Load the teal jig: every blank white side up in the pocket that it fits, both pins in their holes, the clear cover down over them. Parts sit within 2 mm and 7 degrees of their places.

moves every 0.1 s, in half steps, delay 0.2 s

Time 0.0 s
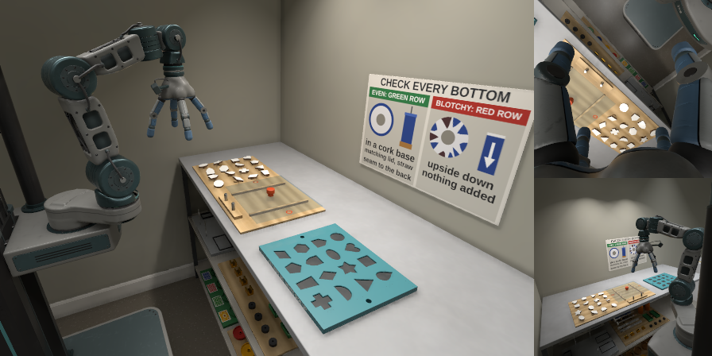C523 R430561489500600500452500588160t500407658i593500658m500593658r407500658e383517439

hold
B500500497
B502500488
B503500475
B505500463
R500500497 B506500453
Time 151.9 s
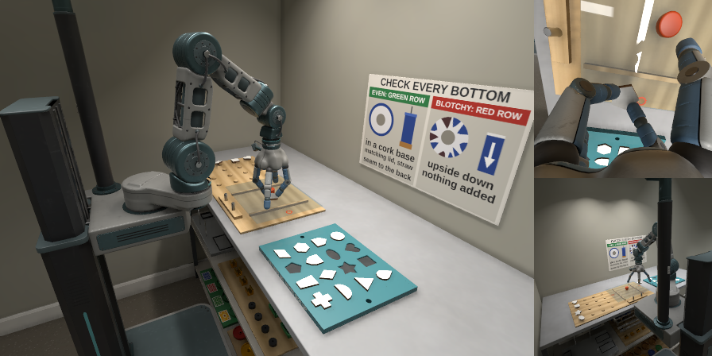C523 R504617475500600501599500485021t500481657i598500656m500521658r402500655e455506450

R525514349e500506439
R525514349
R525518349
R526522353500502500500
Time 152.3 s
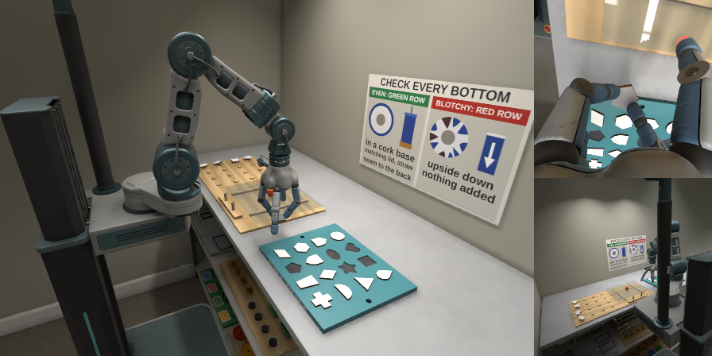C523 R508619447500600500599500484021t500481657i598500656m500521658r402500655e455507437

R523524369
R518524391
R512520426
R509516457
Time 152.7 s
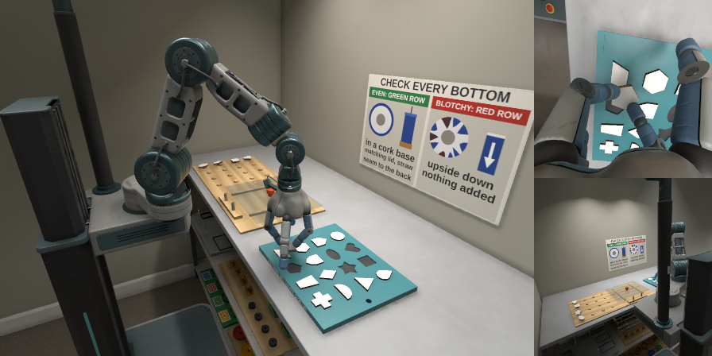C523 R513625417499600501599501483021t500481657i598500656m500522658r402500655e461510425

R507510479
R502504493
hold
hold
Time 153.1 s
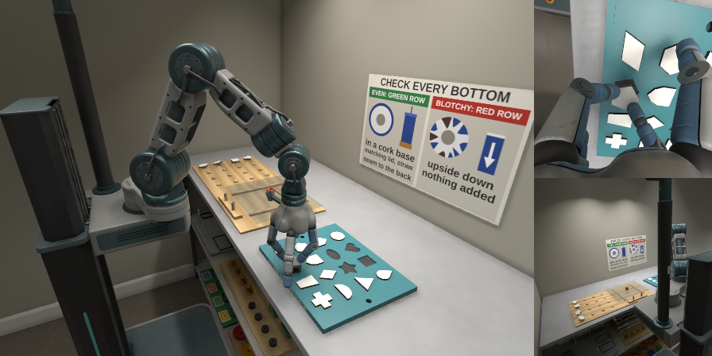C523 R514627413500600501599500483021t500481657i598500656m500521658r402500655e463512422

hold
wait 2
R500498503
hold
hold
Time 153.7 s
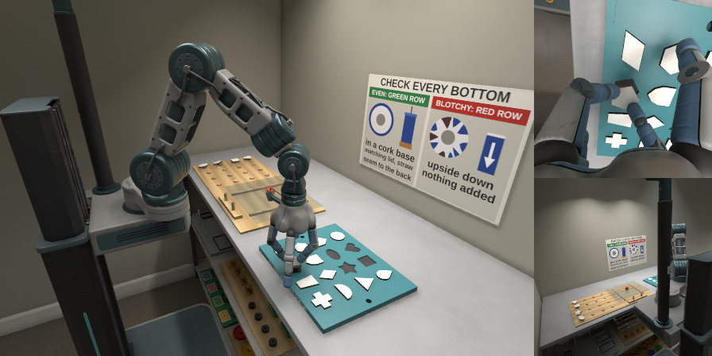C523 R514626413500600500599500483021t500481657i598500656m500521658r402500655e463512423

hold
R503512500
R503522500499502498500
R503524500
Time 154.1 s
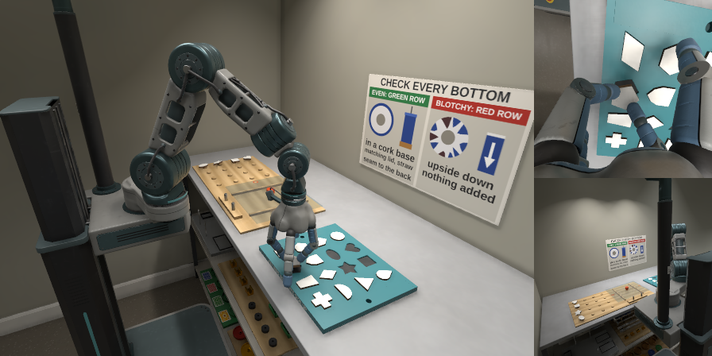C523 R514627414500600500599500483021t500481657i598500656m500521658r402500655e463512423

R501518502
R500510500
R500508500
R500506500
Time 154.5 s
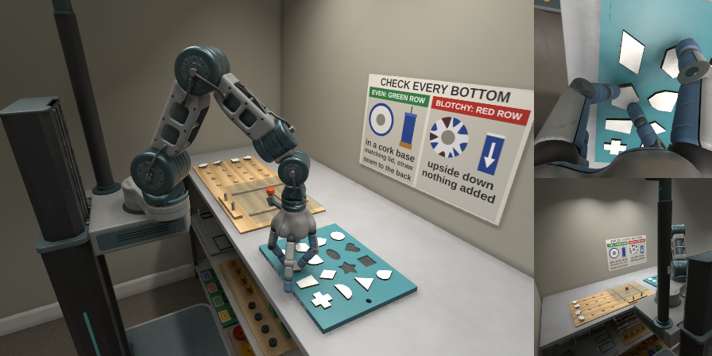C523 R515631414500600500598500482021t500481658i598500656m500521658r402500655e466513423

R500504500
hold
hold
Rt500510495i502500499m500485492r498500499
Rt500504498i512500493m500492496r489500494
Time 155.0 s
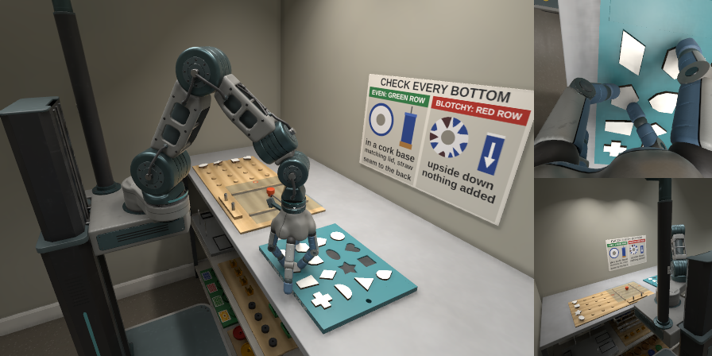C523 R515632414501600500598499482021t500481658i598500656m500521658r402500655e466513422

Rt500497499i518500489m500500498r480500488
Rt500495500i519500488m500503500r481500488
R500502500t500494500i516500488m500504500r486500490
Rt500495501i511500491m500505501r490500492
R500496500r493500494
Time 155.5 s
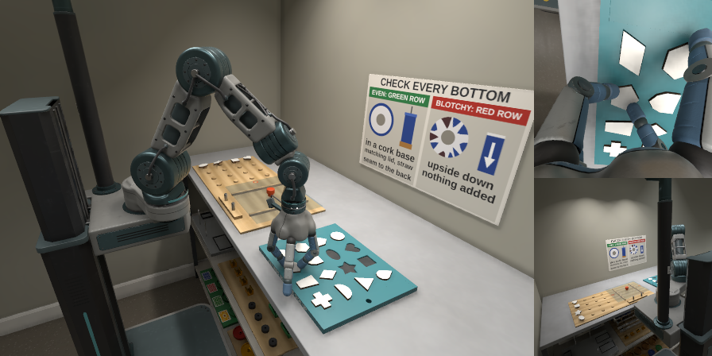C523 R515632414500600500598499482025t500478657i616500645m500522657r384500645e467514422

R500486500t500500501m500504501
R496470514t500501500m500502500
R490452539500498500500t500500499m500501500
R482446573500496500500m500499500
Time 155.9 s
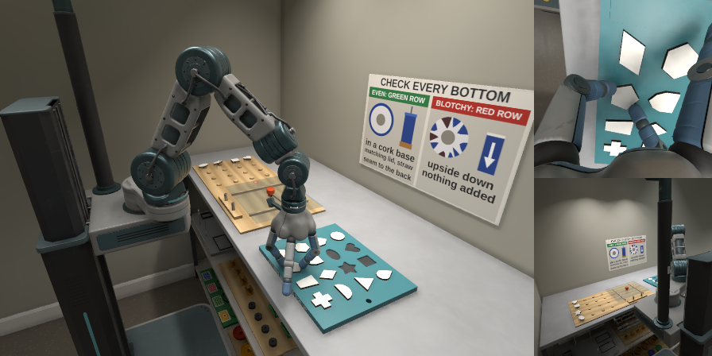C523 R515630414501600500598499482032t500475658i624500638m500526658r376500638e464512423

R471452608500494503500
R465466633500490503500e456482548
R463478645501488502500t500500501
R459484648501488502500
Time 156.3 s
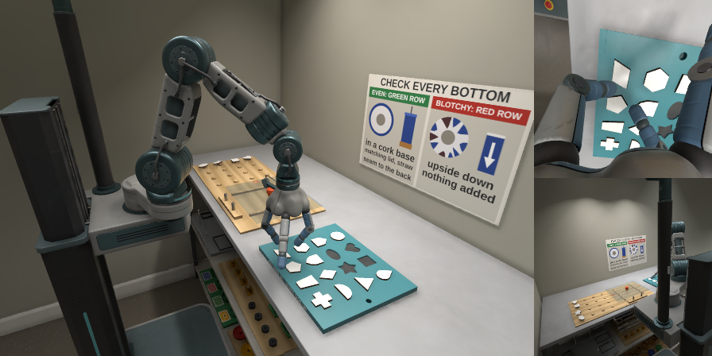C523 R510620431500600499599500486032t500475657i624500638m500526658r376500638e454507432

R459488648501486502500
R461492649501486502500
R458494649501486502500
R458496649501486502500
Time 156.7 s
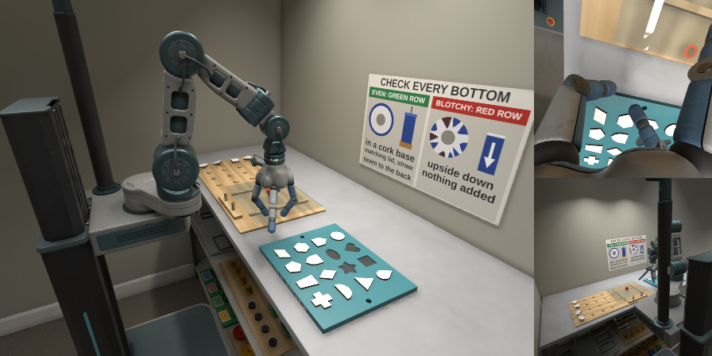C523 R501616466500600499600500496032t500474658i624500638m500525658r376500638e450505443

R457498647500486500500
R457498647502486499500
R457498647503486500500
R457498647501486502500
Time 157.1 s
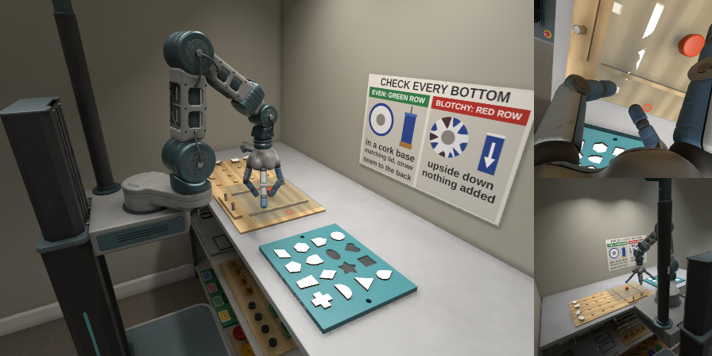C523 R492616493500600499600500505032t500474658i624500638m500525658r376500638e453505457

R457500647501486502500
R457500647503486500500e516516597
R457502647503486500500e512520601
R457502645502486499500e502524608
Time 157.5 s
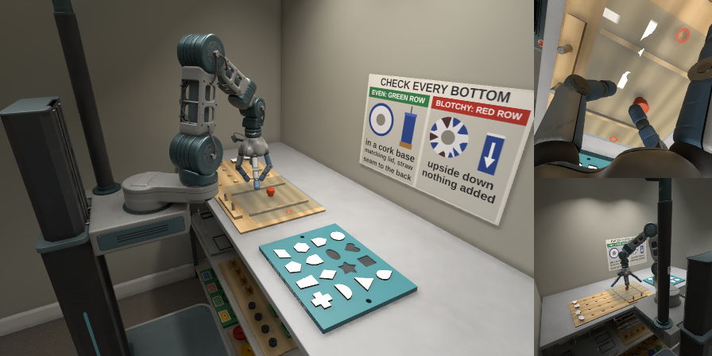C523 R483616525500600499599500515032t500474658i624500638m500525658r376500638e457507477

R458504649502486499500
R457504647503486500500
R458504646503486500500
R458504646502486499500
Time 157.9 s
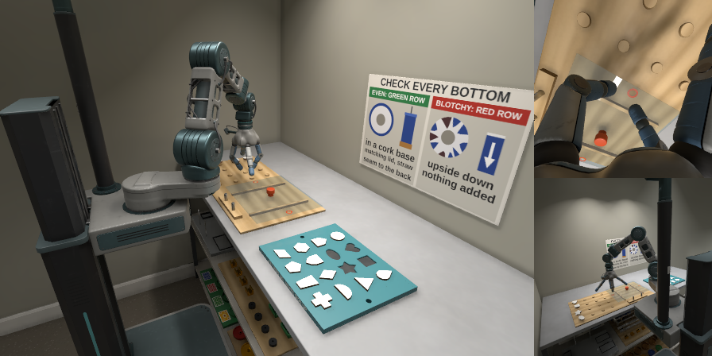C523 R472616560500600499597500526032t500474658i624500638m500525658r376500638e456513501

R458506649502486499500
R458508646503486500500
R460510642503486500500
R464510628502488499500
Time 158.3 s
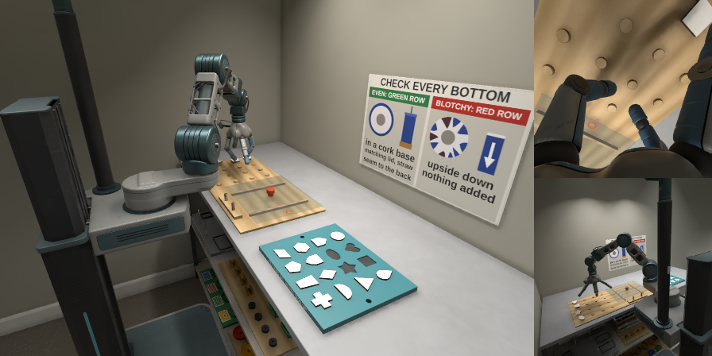C523 R464617587500600499594500534032t500474658i624500638m500525658r376500638e452523526

R471510608502490499500
R482508576
R491506546503496500500
R496504521
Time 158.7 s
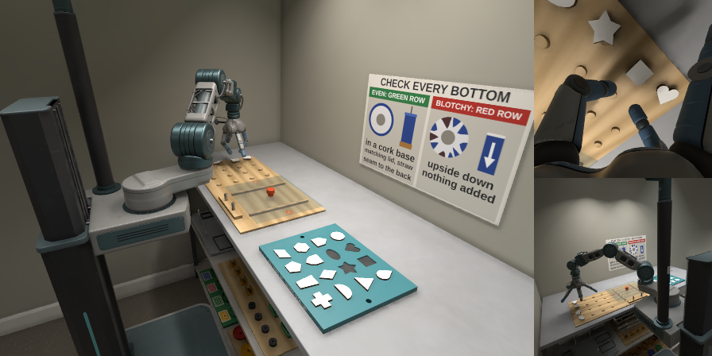C523 R456620614500600499591501542032t500474658i624500638m500525658r376500638e446536545

R499502508
hold
hold
hold
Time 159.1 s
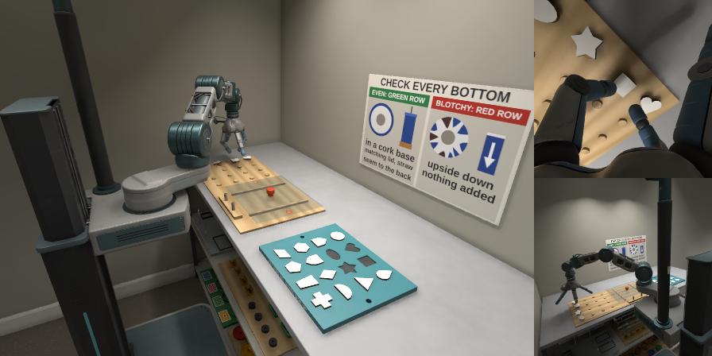C523 R455620617500600500590501543032t500474658i624500638m500525658r376500638e445538548

hold
hold
R500514497
R500530497
R500540497e505520503
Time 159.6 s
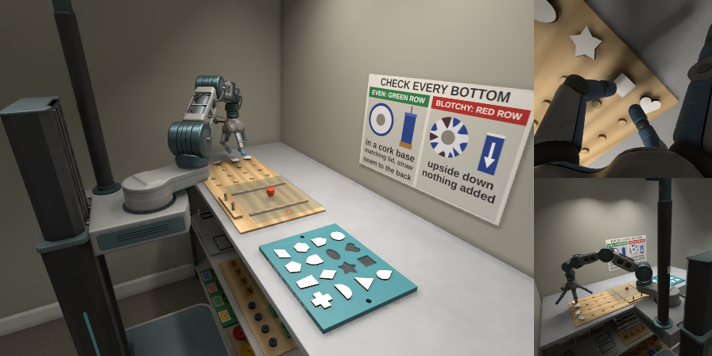C523 R455621617500600500590500543032t500474658i624500638m500525658r376500638e445538547

R499538498
R502530499
R500518500
R500510500
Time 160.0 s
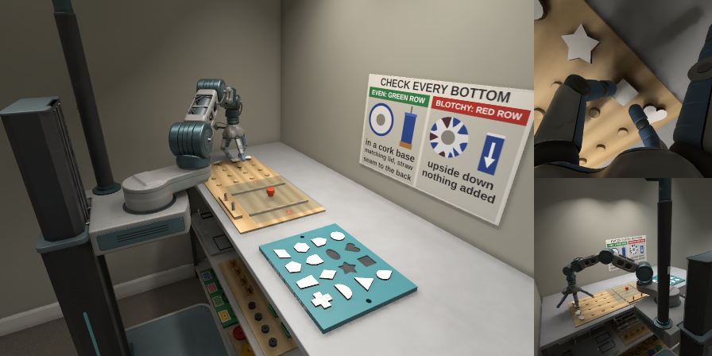C523 R455629616500600500590500543032t500474658i624500638m500525658r376500638e446542548

R500506500
hold
hold
Rt500506500m500495500
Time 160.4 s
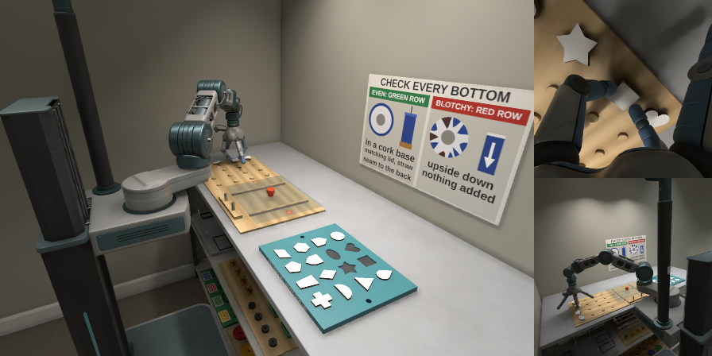C523 R455631616500600500590500543032t500474658i624500638m500525658r376500638e446543549

hold
Rt500506500m500495500
Rt500506500m500495500
Rt500506500m500494500
Rt500506500m500494500
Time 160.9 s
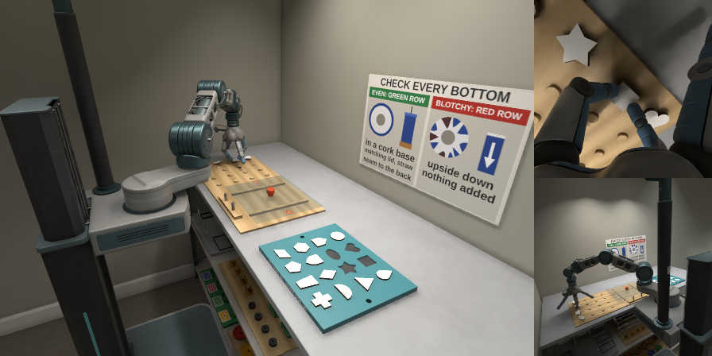C523 R455630616500600500590500543020t500481658i624500638m500520658r376500638e446543549

Rt500501500m500497500
Rt500505497i499500501m500493496r501500501
R502504499499500498500t500509495i496500503m500488493r505500504
Rt500512493i493500506m500483490r507500506
